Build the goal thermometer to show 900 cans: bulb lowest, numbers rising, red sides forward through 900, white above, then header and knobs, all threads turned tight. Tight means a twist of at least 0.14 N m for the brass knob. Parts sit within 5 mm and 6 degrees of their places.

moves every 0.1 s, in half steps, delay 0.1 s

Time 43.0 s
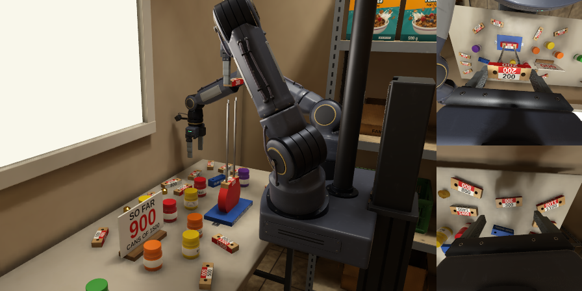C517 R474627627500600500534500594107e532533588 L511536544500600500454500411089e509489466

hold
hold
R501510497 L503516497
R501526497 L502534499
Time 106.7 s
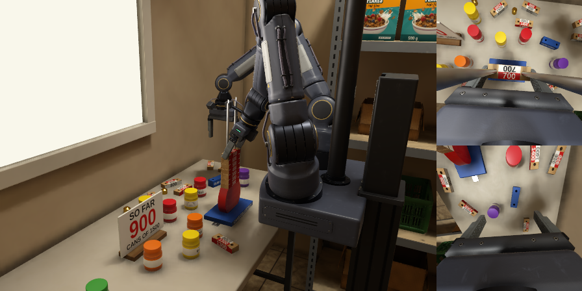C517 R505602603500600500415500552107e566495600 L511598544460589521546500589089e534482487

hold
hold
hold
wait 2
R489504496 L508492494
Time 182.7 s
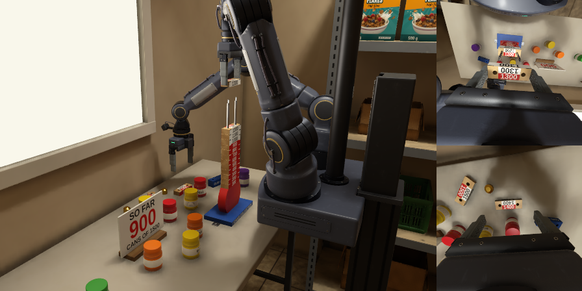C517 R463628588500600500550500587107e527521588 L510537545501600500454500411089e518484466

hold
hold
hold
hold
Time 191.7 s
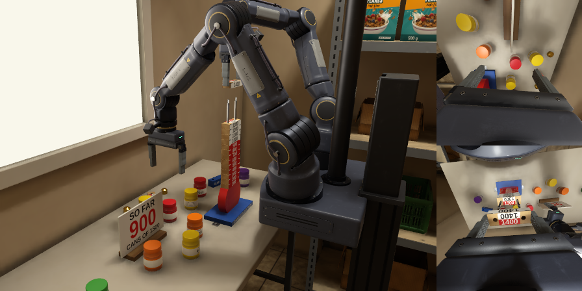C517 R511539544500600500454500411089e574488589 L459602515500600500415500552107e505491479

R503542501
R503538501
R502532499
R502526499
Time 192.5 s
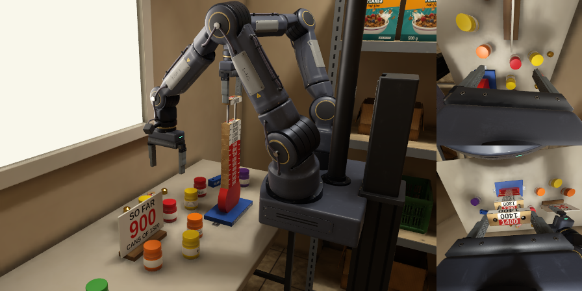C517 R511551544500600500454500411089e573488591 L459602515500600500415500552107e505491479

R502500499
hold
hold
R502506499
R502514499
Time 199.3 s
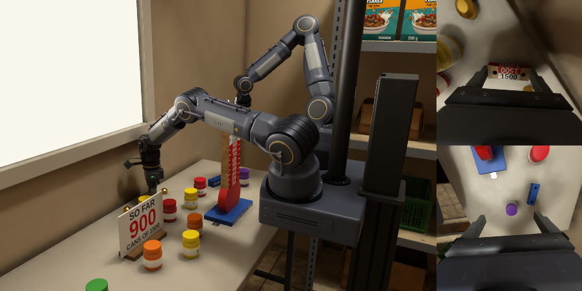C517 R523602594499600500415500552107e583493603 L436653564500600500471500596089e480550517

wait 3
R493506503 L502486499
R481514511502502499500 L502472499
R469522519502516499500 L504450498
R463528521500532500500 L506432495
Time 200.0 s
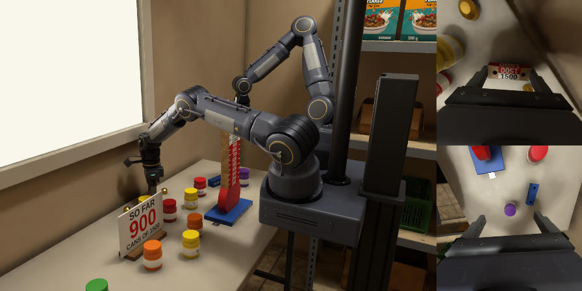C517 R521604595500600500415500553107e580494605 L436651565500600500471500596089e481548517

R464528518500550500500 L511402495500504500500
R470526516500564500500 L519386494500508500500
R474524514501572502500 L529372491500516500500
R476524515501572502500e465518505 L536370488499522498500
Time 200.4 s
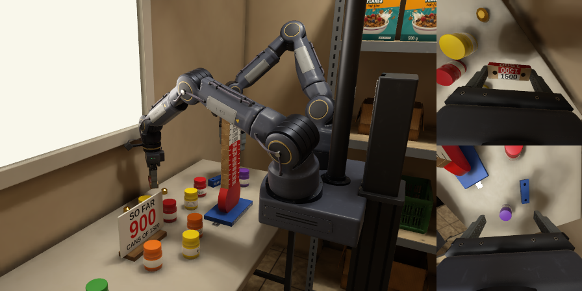C517 R513610600500600500438500578107e571499607 L438632564500600500474500597089e484532514

R475526513500572500500 L543370487499526498500
R476528515500574500500 L548372485499526498500
R477530513500574500500 L557374485500528500500
R479530512501572502500 L562376481500528500500
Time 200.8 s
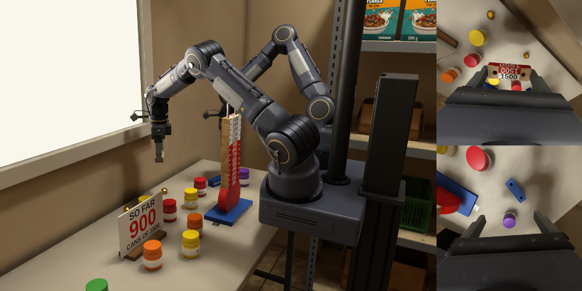C517 R508616603500600500486500599107e564502607 L447605562500600500491500600089e491513505

R481532511501572502500 L568378480499528498500
R482532508500572500500 L572384479499526498500
R484536507500572500500 L576388479500526500500
R484540507501566502500 L580388477500528500500
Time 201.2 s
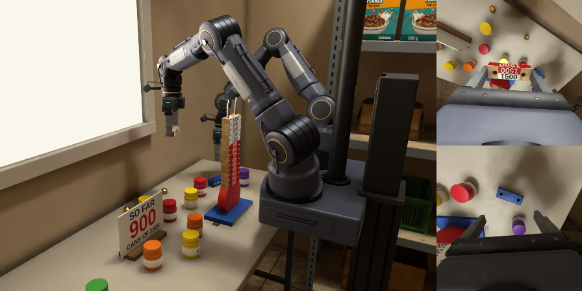C517 R503623606500600500539500592107e555505605 L460580558500600500511500599089e502497495

R486548508501546502500 L586392476497528499500
R488554508500524500500 L588396476497526499500
R493548503 L594402475499526498500
R498534501 L600406472499526498500
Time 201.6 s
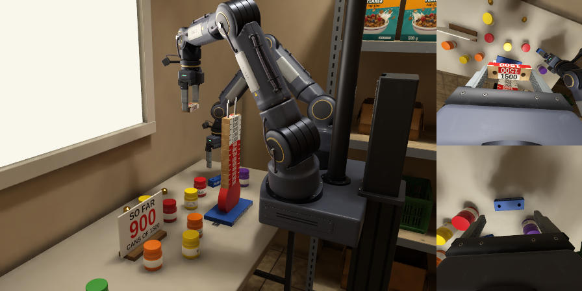C517 R500633607500600500568500573107e547511604 L477557553499600500531500595089e513487483

R502516499 L605418470499522498500
L604432473500516500500
L594454475
L576472479
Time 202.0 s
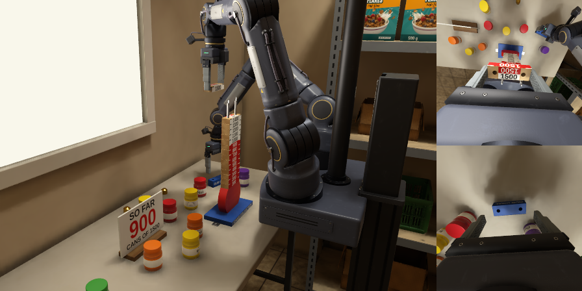C517 R500638608500600500568500573107e544515605 L498540547499600500545500589089e522482472

L552486485499500498500
L534494489
L517498494
hold
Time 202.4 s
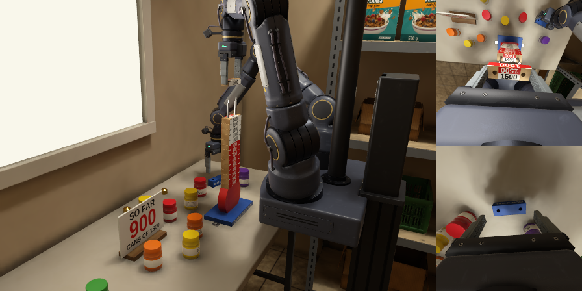C517 R500638608500600500568500573107e544515605 L510536544500600500546500589089e526481467

hold
hold
L501516497
L502536499
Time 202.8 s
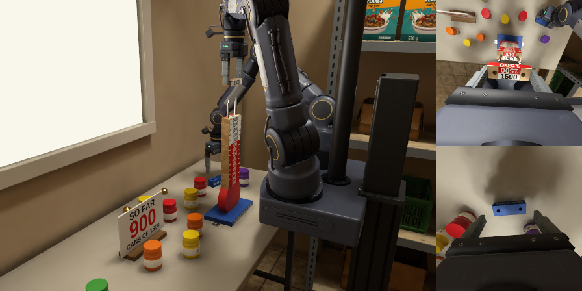C517 R500638608500600500568500573107e544515605 L511536544500600500546500589089e526481467

L502544499
L502542499
L501538497
L501532497
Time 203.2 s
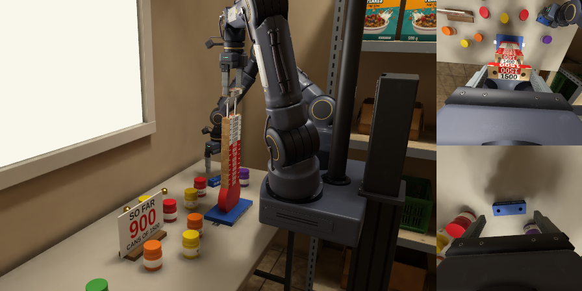C517 R500638608500600500568500573107e544515605 L511546544500600500546500589089e526481467

L501526497
L501520497
L502514499
L502508499
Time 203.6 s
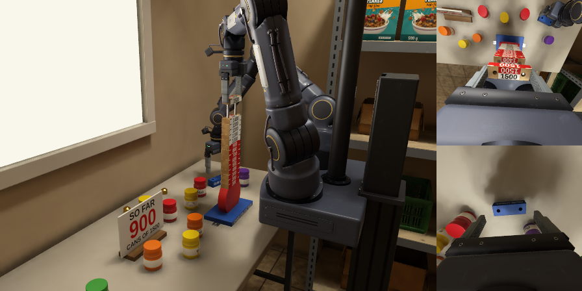C517 R500638608500600500568500573107e544515605 L511551544500600500546500589089e525481467

hold
hold
hold
R501514497 L501506497
R501532497 L501516497
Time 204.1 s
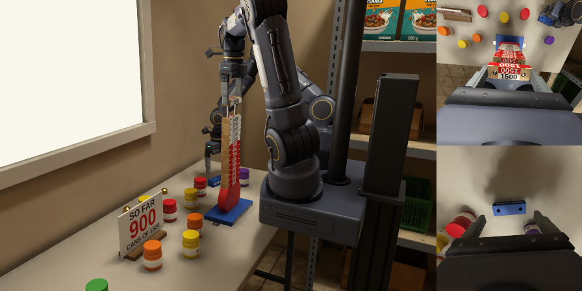C517 R500638608500600500568500573107e544515605 L511552544500600500546500589089e525481468

R502548499500502500500 L501526497
R502552499 L502530499
R502546499 L502534499
R502532499501500502477 L502532499
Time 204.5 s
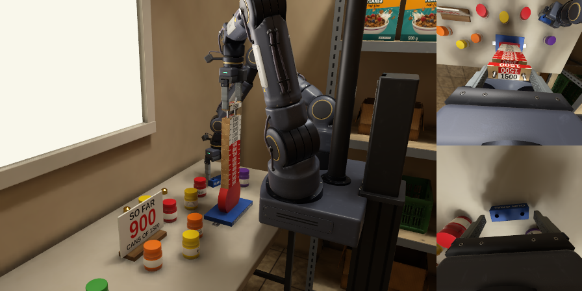C517 R500647608500600500569500572107e540521606 L511557544500600500546500589089e524482468

R502516499 L501526497
L501518497500500500518
hold
R501500497
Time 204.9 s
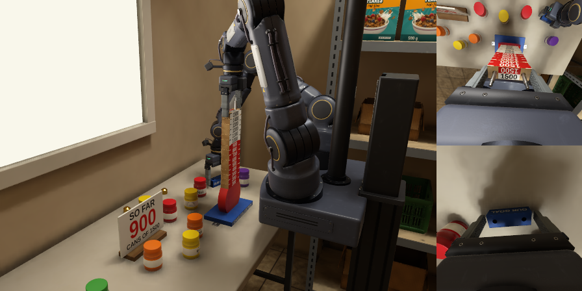C517 R500652608499600500569500572100e537524606 L511563544500600500546500589089e524482470

hold
hold
hold
R502492499 L512492492
R502482499 L522486486
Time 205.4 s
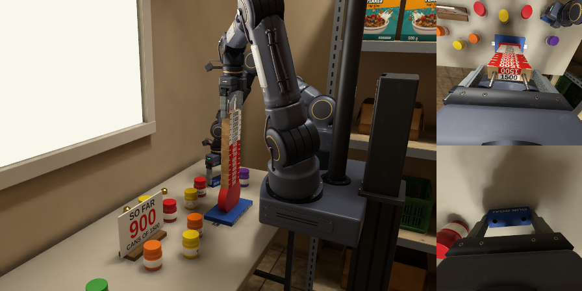C517 R500651608499600500569500572089e537524606 L511563544500600500546500589107e524482470

R501462497 L536476473
R500444496500498500500e527466501 L543472459
R501422493500492500500e539452500 L538480430
R503402492499484498500e550442495 L522494404
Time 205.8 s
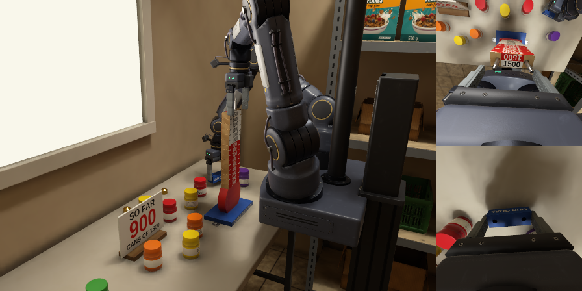C517 R500645607499600500569500573089e541519605 L517559539500600500546500589107e527481463

R502390486500464500500e558440493 L491520394
R502392481500444500500e560448497 L461542399
R501400482502430499500e556458499 L437556410
R502410479501426497500 L426560424
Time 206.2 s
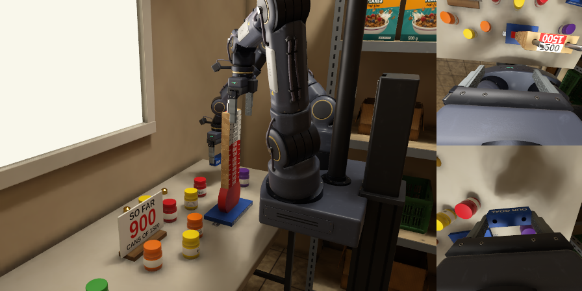C517 R500623605499600500548500588089e553506604 L516563518500600500546500589107e533483445

R502414475499426498500 L415562438
R502412471500426500500 L404562449
R501418469500428500500 L400560460
R502420466500426500500 L397560467
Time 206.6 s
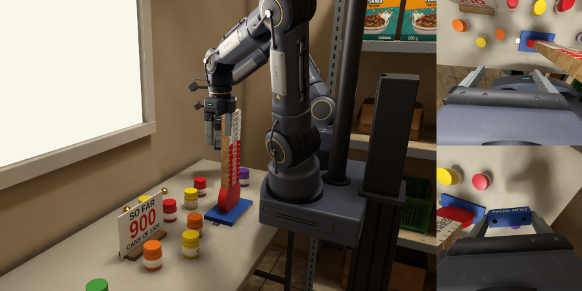C517 R500604600500600500496500600089e563499603 L498576505501600500546500589107e533483444

R502418462500424500500 L392562474
R503422457500426500500 L392558481
R504422454500426500500 L392556485
R503422453500424500500 L394556489
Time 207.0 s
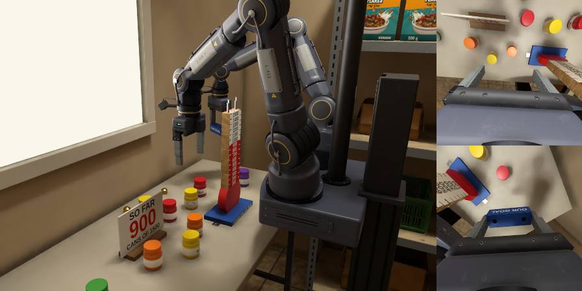C517 R500585591499600500439499579089e572494600 L473590498501600500546500589107e517485458

R502422451499424498500 L405548493
R502426451499426498500 L422538498
R504428450500426500500 L445526501
R505428447500426500500 L465518500
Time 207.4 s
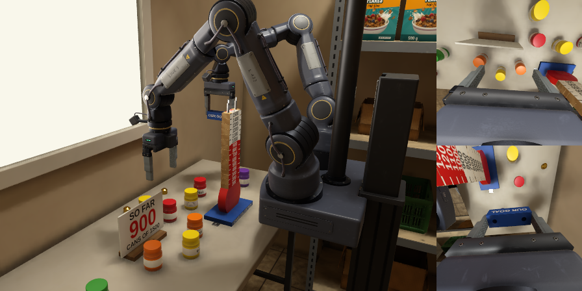C517 R500569581500600500406500535089e575492598 L454600497501600500546500589107e504491466

R505430443500426500500 L478510499
R504430441500426500500 L487506499
R504434441500426500500
R504436437500424500500e477504497
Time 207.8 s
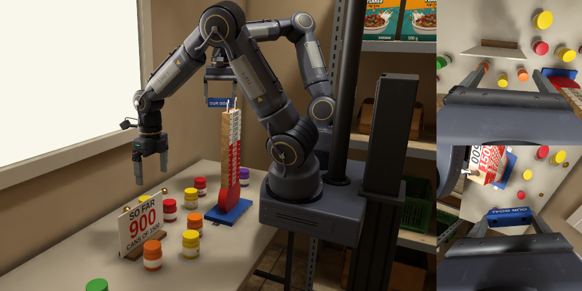C517 R501556570500600500401500488089e574491596 L450602497500600500546500589107e501492467

R504442432500426500500
R503446428500428500500 L500498500
R502450418500426500500
R503456411500430500500
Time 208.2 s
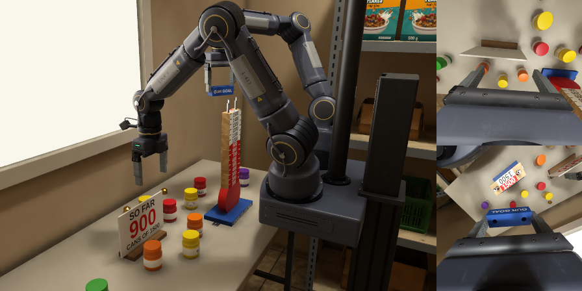C517 R501544556500600500421500438089e569491595 L450602497500600500546500589107e501492467

R506462403500446500500
R506472403500468500500
R504482417498484501500
R503490435
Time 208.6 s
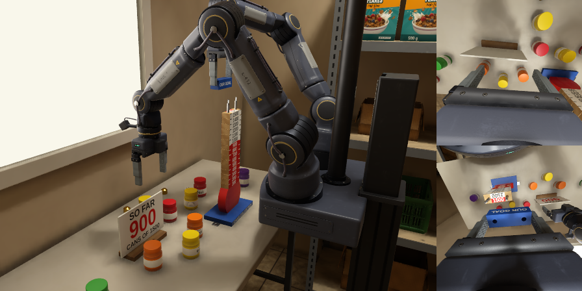C517 R502536536500600501452501412089e559492587 L450602497500600500546500589107e501492467

R503494459
R503498479
R504498489
hold
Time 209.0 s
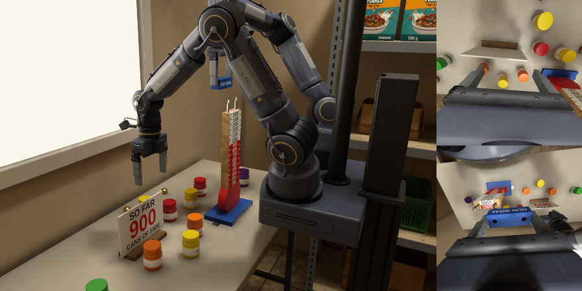C517 R502535526500600500454500411089e554493582 L450602497500600500546500589107e501492467

R503498501
hold
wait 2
R503500503 L504498500
L505498502
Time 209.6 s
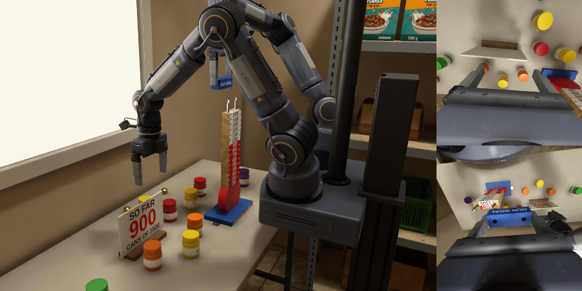C517 R502534526500600500454500411089e554493582 L450602497500600500546500589107e501492467

R505498502
hold
hold
hold
B500496500
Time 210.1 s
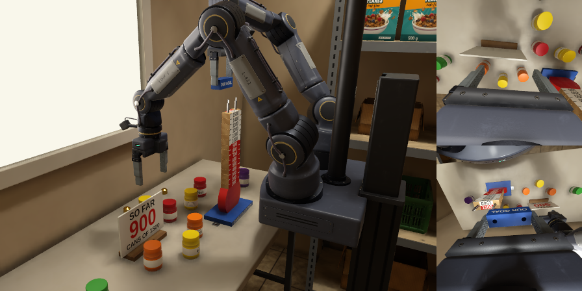C517 R502534526500600500454500411089e555493582 L450602497500600500546500589107e501492467

B500483500
B500467500
B500458501
B500457500
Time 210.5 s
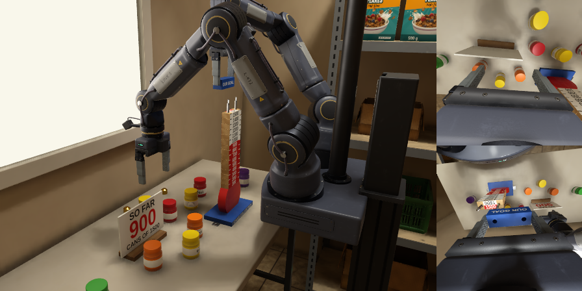C517 R504535531500600500454500411089e558492588 L453603502500600500546500589107e504492473

B500467500
R499500492 B500485500
R498500490502500499500
R497500488
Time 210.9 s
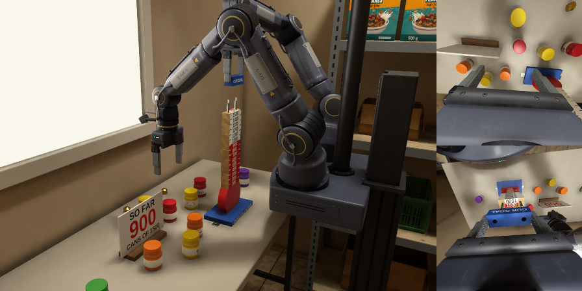C517 R512534546499600499454499411089e564493600 L460602516500600499546501589107e511492485

hold
hold
hold
hold
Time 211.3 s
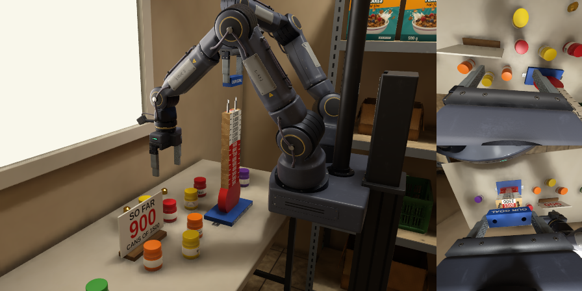C517 R511535544500600500454500411089e563493599 L459602514500600500546500589107e511492485

hold
R502516499
R503534501
R501544502
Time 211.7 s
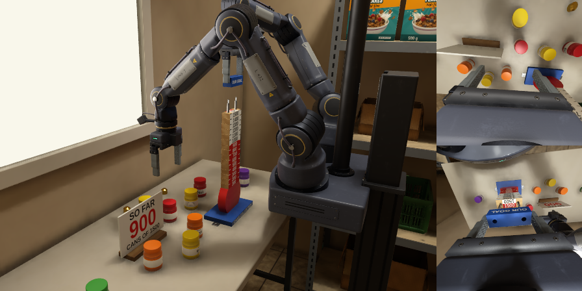C517 R511536544500600500454500411089e564493600 L459602514500600500546500589107e511492485

R501542502
R502538499
R504532498
R504524498
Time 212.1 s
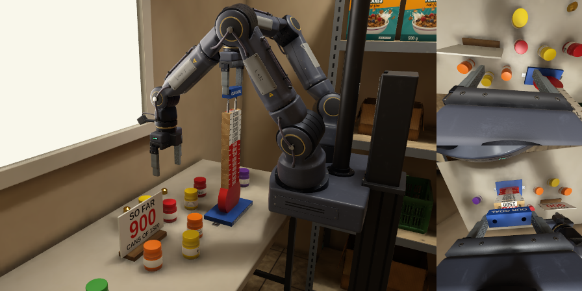C517 R511546544500600500454500411089e563494602 L459602514500600500546500589107e511492485

R503518501
R503512501
R503510501
hold
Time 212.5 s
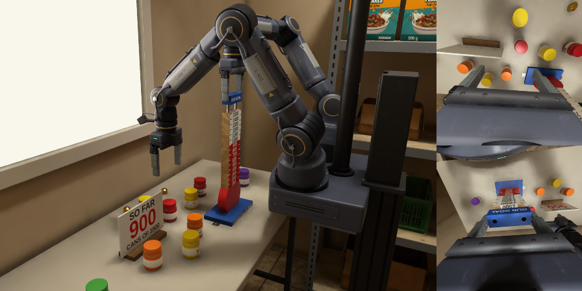C517 R511550544500600500454500411089e563494602 L459602514500600500546500589107e511492485

hold
hold
R504506500
R504514500
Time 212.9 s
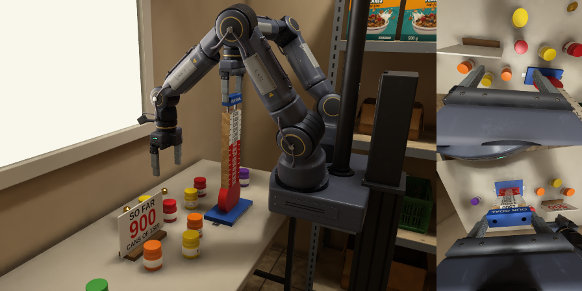C517 R511550544500600500454500411089e562494603 L459602514500600500546500589107e511492485

R503522501
R503524501
R502522499
R503516501500500500518
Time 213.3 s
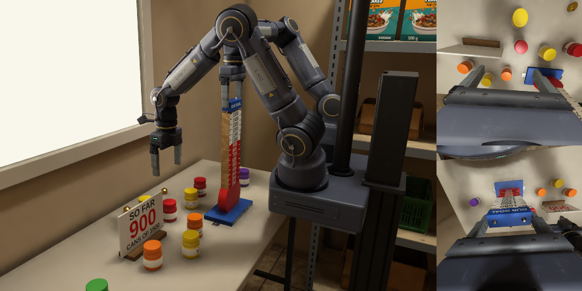C517 R511555544500600500454500411089e562495603 L459602514500600500546500589107e511492485

R503508501
R503504501
hold
hold
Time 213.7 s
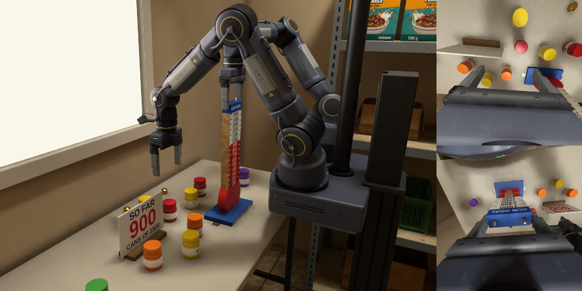C517 R511557544500600500454500411093e562495603 L459602514500600500546500589107e511492485

hold
hold
hold
R511492495
R522484490
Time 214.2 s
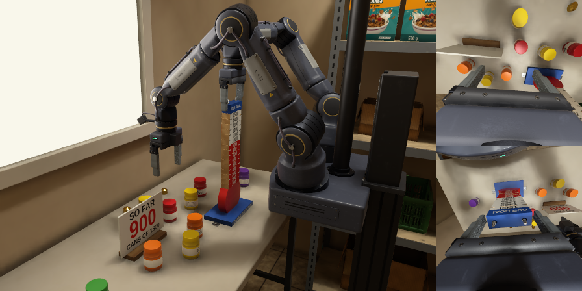C517 R511557544500600500454500411107e561495603 L459602514500600500546500589107e511492485

R538468483
R541460484
R500462509500504500500
R447476539500514500460
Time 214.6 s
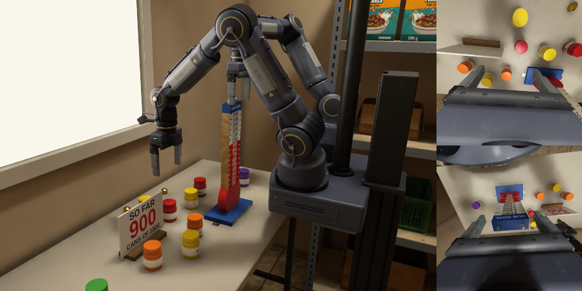C517 R517550541500600500454500411107e565493602 L459602514500600500546500589107e511492485

R411504560500534500460
R398528566500554500460
R399550563500568500500
R402568560501574502500e445540501
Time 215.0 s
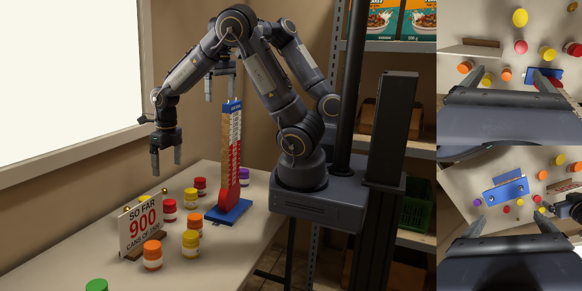C517 R498553553501600500430500428102e560496603 L459602515500600500546500589107e511492485

R409582556501576502460
R415590554501578502466
R423596548498578501500
R428602544496578502500
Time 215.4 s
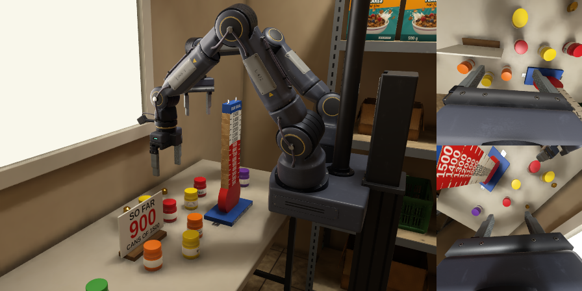C517 R479570565501600500403501477067e549505602 L459602514500600500546500589107e511492485

R431606542495578502500
R434610539493578503500
R437612535493576503500
R437616535494578505500
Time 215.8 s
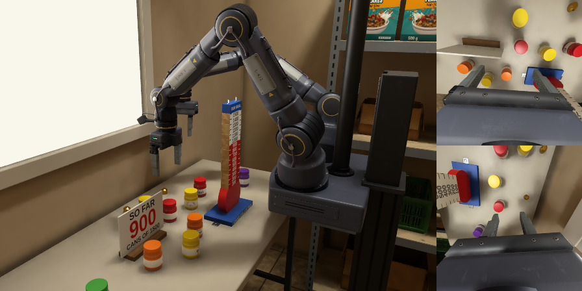C517 R464593574499600495406500533046e538517602 L459602514500600500546500589107e511492485

R442616533494576507500
R448618530496572506500
R455618522495558504500
R464612516497540503500e467592491
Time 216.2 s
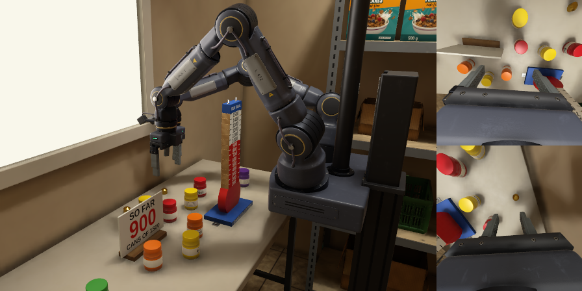C517 R451618581493600494436500577046e529532600 L459602514500600500546500589107e511492485

R476592511500520504500
R485574507
R492548501
R499528498
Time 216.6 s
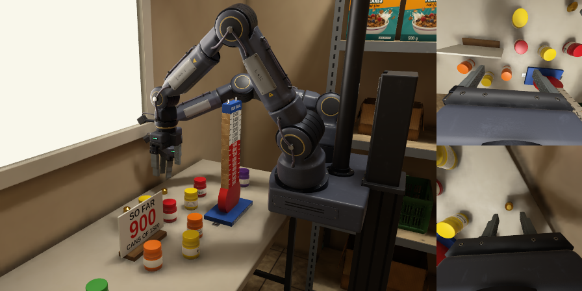C517 R446637583491599495446500584046e524548598 L459602514500600500546500589107e511492484

R502510499
hold
hold
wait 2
R502514499
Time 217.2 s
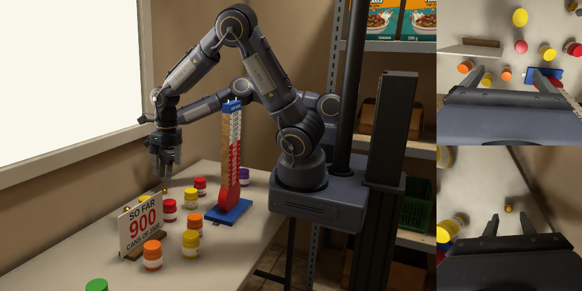C517 R446639582491599495446499584046e523551597 L459602514500600500546500589107e511492485

R499530498
R499546498
R498552496
R499546498
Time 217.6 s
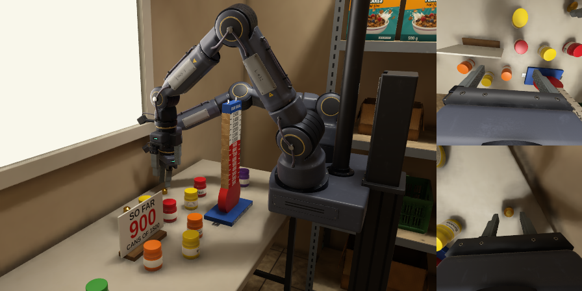C517 R445648582491599495446500584046e522558595 L459602514500600500546500589107e511492485

R499534498
R500516500
hold
hold
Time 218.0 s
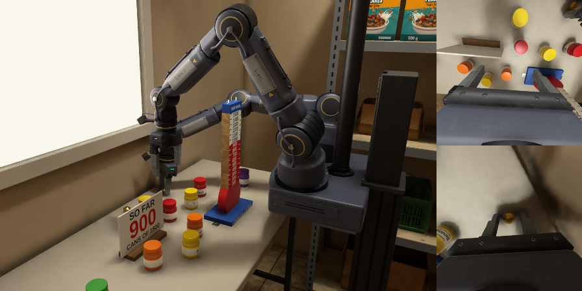C517 R445653582491599495446499584046e521562594 L459602514500600500546500589107e511492485

R503498501500500500475
hold
hold
hold
hold
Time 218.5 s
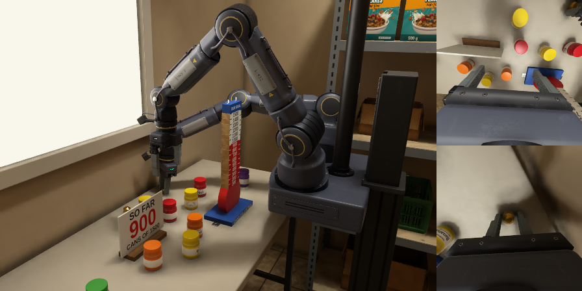C517 R445653582491599495446500584028e521563594 L459602514500600500546500589107e511492485

hold
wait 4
R504490498
R504480500
R504460500
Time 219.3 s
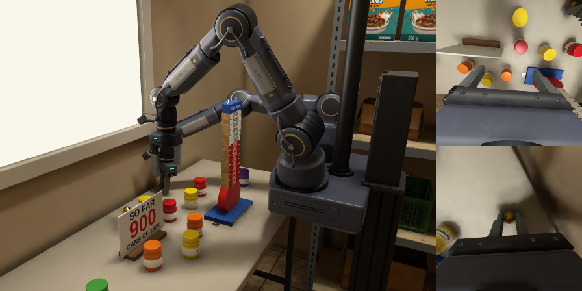C517 R445652582491599495446499584025e521562594 L459602514500600500546500589107e511492485

R507440501
R513414499500494500500
R522396499499484498500
R532386499501462497500
